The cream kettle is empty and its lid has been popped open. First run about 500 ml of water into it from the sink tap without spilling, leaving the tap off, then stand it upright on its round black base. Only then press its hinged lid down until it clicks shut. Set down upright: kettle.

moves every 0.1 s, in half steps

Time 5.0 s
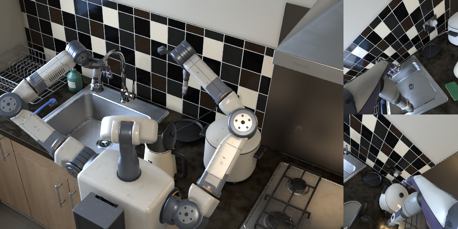C538 R527746608500600500552500586096t515488623i521606624m504606625r487607622l472604602e566732531 L432769644500600500449500414096t515512623i521394624m504394625r487393622l472396602e359754577

hold
B500498502
B500492506
B500484513
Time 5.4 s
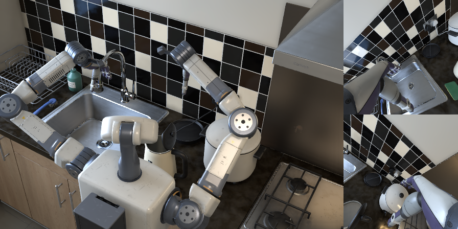C538 R526746609500600500550500586096t515488623i521606624m504606625r487607622l472604602e566732531 L431770643500600500450500414096t515512623i521394624m504394625r487393622l472396602e359754576

B500475519
B499468525
B498461531
B497454536
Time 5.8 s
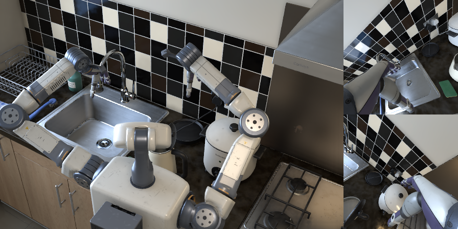C538 R530746605500600500543500590096t515488623i521606624m504606625r487607622l472604602e575732531 L432769631500600500457500410096t515512623i521394624m504394625r487393622l472396602e365754561

B496448540
B494443544
B490440547
B488436550
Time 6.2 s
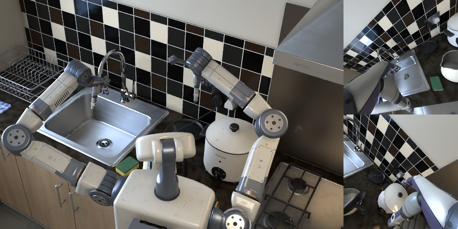C538 R535746597500600500530500595096t515488623i521606624m504606625r487607622l472604602e589732531 L434770610500600500470500405096t515512623i521394624m504394625r487393622l472396602e377755532

B486433552
B482433552
B479434553
B477436552
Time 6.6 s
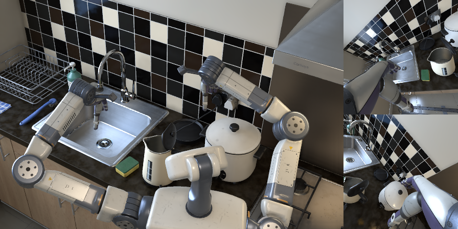C538 R540746586500600500516500599096t515488623i521606624m504606625r487607622l472604602e604732529 L438769584500600500484500401096t515512623i521394624m504394625r487393622l472396602e395755495

B476439550
B474441548
B473447545
B474453542
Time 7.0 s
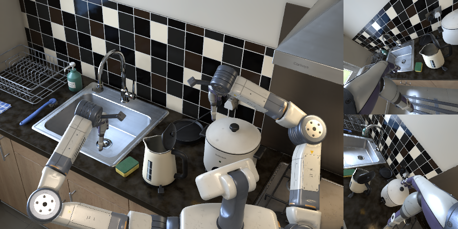C538 R545746570500600500500500600096t515488623i521606624m504606625r487607622l472604602e617732525 L445769552500600500500500400096t515512623i521394624m504394625r487393622l472396602e415755461

B477459538
B479465532
B481471527
B484478521
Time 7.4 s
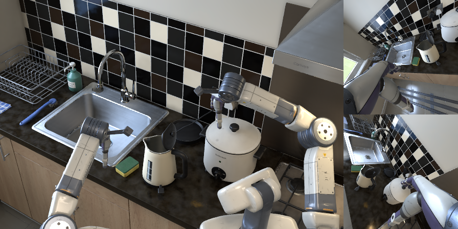C538 R548746560500600500491500600096t515488623i521606624m504606625r487607622l472604602e624732522 L450769533500600500509500400096t515512623i521394624m504394625r487393622l472396602e430755438

B489486514
B494492508
hold
hold
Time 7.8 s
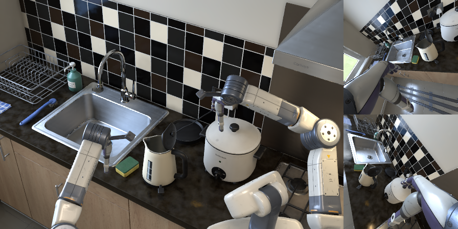C538 R548746558500600500489500599096t515488623i521606624m504606625r487607622l472604602e626732520 L451769528500600500511500401096t515512623i521394624m504394625r487393622l472396602e434754431

hold
hold
hold
hold
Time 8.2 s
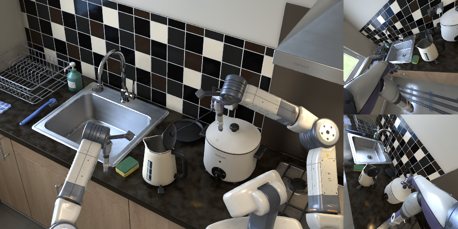C538 R548746558500600500489500599096t515488623i521606624m504606625r487607622l472604602e626732520 L451769528500600500511500401096t515512623i521394624m504394625r487393622l472396602e434754431

R500492500e500492500 L500492500e500492500
R498478501e500476500 L498478501e500476500
R498460501e500460500 L498460501e500460500
R500450500e499452498 L500450500e500452500
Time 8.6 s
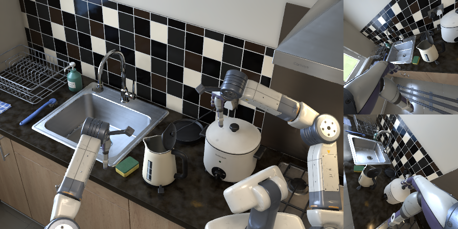C538 R548740558500600500489500599096t515488623i521606624m504606625r487607622l472604602e626728520 L451764529500600500511500401096t515512623i521394624m504394625r487393622l472396602e434750431

R502450499e500452500 L502450499e500452500
R502462499e501460502 L502462499e499460498
R500480500e501476502 L500480500e499478498
hold
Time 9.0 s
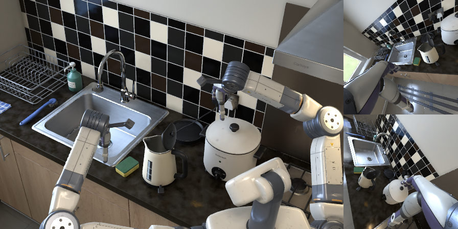C538 R548734558500600500489500599096t515488623i521606624m504606625r487607622l472604602e626720520 L451757528500600500511500401096t515512623i521394624m504394625r487393622l472396602e434742431

hold
hold
hold
hold
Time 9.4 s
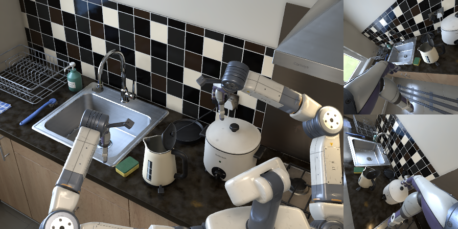C538 R548734558500600500489500599096t515488623i521606624m504606625r487607622l472604602e626720520 L451757528500600500511500401096t515512623i521394624m504394625r487393622l472396602e434742431

R503502497502494506500t500509501i500491501m500491500r500491500l500493504e523500499 L506510513505502493500t500491501i500509501m500509500r500510500l500507504
R507508496506488513500t500512501i500488501m500488500r500488500l500491505 L509522529511504485500t500489501i500512501m500512500r500512500l500509505
R517514496510480523500t500513501i500487500m500488500r500488500l501491504 L515536548519506473500t500487501i500513500m500512500r500512500l501509504
R522518495509474532500t500512500i500489500m500488500r500488500l501490504 L521546561525506465500t500488500i500511500m500512500r500512500l501510504
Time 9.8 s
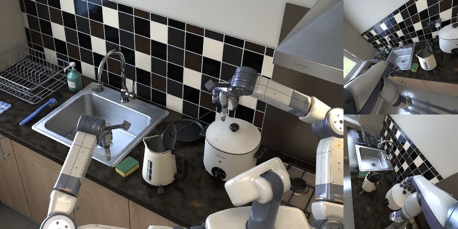C538 R549736557488599504479493598076t515501624i521591625m504594625r488594622l472594607e634722521 L453762535513599509509508401077t515499624i521409625m504407625r488406622l472406607e432747433

R529522494510470539500t500512500i500488500m500488500r500488500l500492502 L526554570531508460500t500496500i500502500m500501500r500506500l500505502
R535526491509470545500t500512500i500487500m500488500r500488500l500484502 L525558571536508456500t501482500i500509501m500505500r500506500l500506502
R540528492508470549500t500512500i500488500m500488500r500488500 L522558568539506456500t500497500i500502500m500501500r500504500
R543530492503472550500t500504500i500498500m500499500r500494500l500495500 L522556563540504455500t501482499i500510500m500507500l500503500
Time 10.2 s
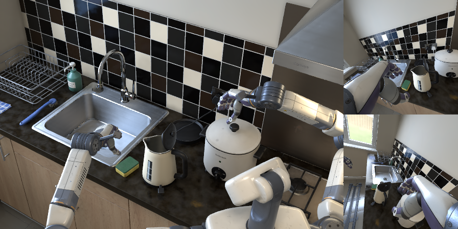C538 R555740556458590505464478590046t515516625i521576625m504578625r488578622l473578610e656738524 L459773550542585530509529405059t516488625i521416626m504412625r488414622l473413610e428765435

R549532495502474551500t501517497i500492499m500496499r500495500l500498500 L523554557542502456500t499504500i500500499m500504500
R554536495498476552500t500502500i500498500m500496500 L522550553541498459500
R561540497493478553500t500505500i500496500m500497500 L521550548541492459500i500497500e505574506
R568542499490482553500t501516496i500490498m500493499e598606436 L522546544541486459500e512596511
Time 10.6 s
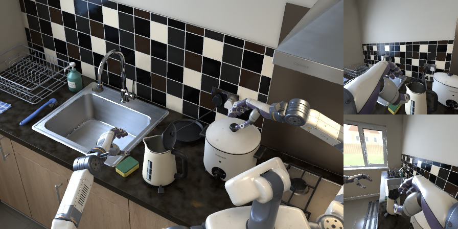C538 R565747554428570495460465585036t515523624i521573625m504576625r488575622l472577610e678761519 L465782561562558552523550417060t515490625i521416625m504415625r488415622l472413609e428781436

R577546500486486554500t500497500i500501500m500499500 L524544540538482459500e516598513
R584550499482490553500 L531538536537478460500
R589550502478496545500t499488502 L535530528531474463500
R590548504477500538500 L533522519525472468500e500504521
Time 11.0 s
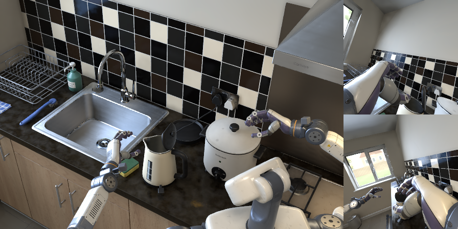C538 R581756554410541484468464587039t515520624i521574625m504574625r488575622l472577610e695778502 L471788569564526572549558435060t515491625i521416626m504415625r488415622l472413609e430794440

R595550506475506529500 L532518515519468467500
R603556506471512522500 L538522517515462466500
R609558507471518509500 L547518518511458464500
R611558510469524495500 L553514518507456462500
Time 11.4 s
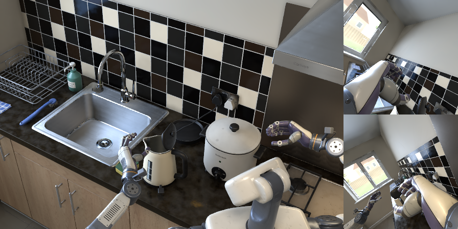C538 R602766555405527487481478596040t515519624i521574625m504574625r488575622l472577610e705781481 L479791573546505589577548458060t515491625i521416626m504415625r488415622l472413609e434804448

R607552511472530482500 L557510517504456462500
R599548510474534470500 L560506517501454462500
R586542508480534462500 L561504516499454462500
R573536508483534456500 L563502517497454463500
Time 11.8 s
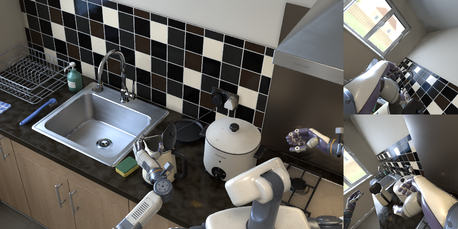C538 R621776558411546503501495600040t515519624i521574625m504574625r488575622l472577610e709769464 L490792576516497599596525485060t515491625i521416626m504415625r488415622l472413609e451826465

R563530509486532456500 L561500516496456464500
R550524509489528459500 L557498517495460467500
R539518509493522467500 L546498513496468471500
R524512506495516476500 L533498511497476479500
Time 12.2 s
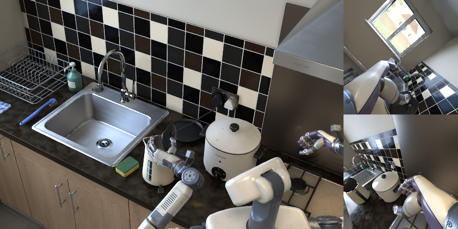C538 R631781560426566513517500598040t515519624i521574625m504574625r488575622l472577610e709766461 L499792579493499600600506507060t515491625i521416626m504415625r488415622l472413609e477837483

R513506502497510484500 L518500506498486486500
R503502500 L507498502
hold
hold
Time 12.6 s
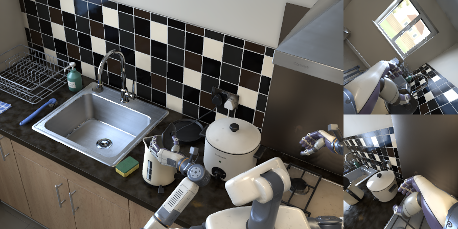C538 R633782560431571515522500598040t515519624i521574625m504574625r488575622l472577610e709767463 L501792579487500599599500513060t515491625i521416626m504415625r488415622l472413609e484838488

R500500500
L500502503
L502502514500498500500
L502504530
L502504548500496500500e514484528
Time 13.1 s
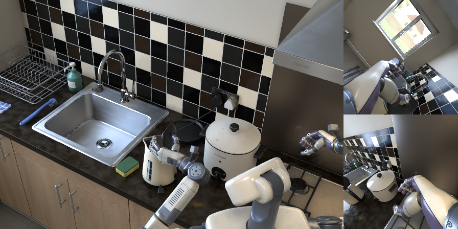C538 R633782560431571515522500598040t515519624i521574625m504574625r488575622l472577610e709767463 L501792582486500599599500514060t515491625i521416626m504415625r488415622l472413609e485837489

L503506558500494500500
L507506557
L512506548500496500500
L518502530
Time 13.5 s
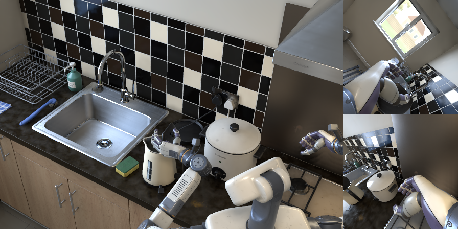C538 R633782560431571515522500598040t515519624i521574625m504574625r488575622l472577610e709766463 L502793593483500598598500517060t515491625i521416626m504415625r488415622l472413609e490834495

L522502513
L523500502
L518500500
L508500491
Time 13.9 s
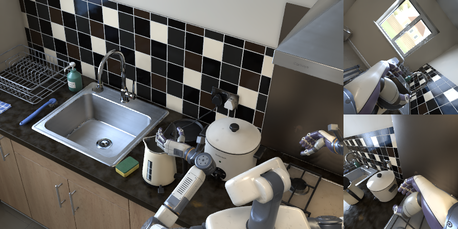C538 R633782560431571515522500598040t515519624i521574625m504574625r488575622l472577610e709766463 L506794595482500598598500518060t515491625i521416626m504415625r488415622l472413609e494833497

L493500477
L480500462e470510478
L475502453
L481510450
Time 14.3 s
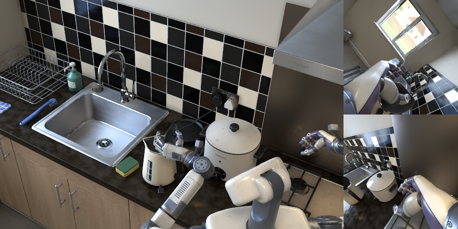C538 R633782560431571515522500598040t515519624i521574625m504574625r488575622l472577610e709766463 L504794588482500598598500518060t515491625i521416626m504415625r488415622l472413609e490835493

L497520450500498500500
L526538457
L552556463498496501500
L565568468497494500500e538526480
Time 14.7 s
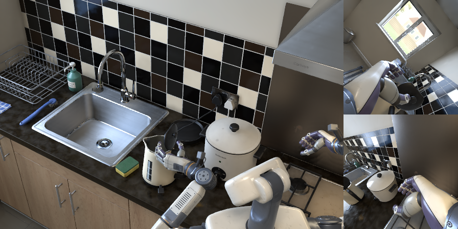C538 R633782560431571515522500598040t515519624i521574625m504574625r488575622l472577610e709766463 L506799580481500598598500519060t515491625i521416626m504415625r488415622l472413609e491841487

L566574472497492500500t500496500i500504500m500505500r500505500l500505500e544524483
L559584486496490498500l500506500e552520487
L554596501496486498500i500505500m500505500r500505500l500505500e562518492
L547604515495482497500t500496500i500505500m500505500r500504500l500503500e567510501
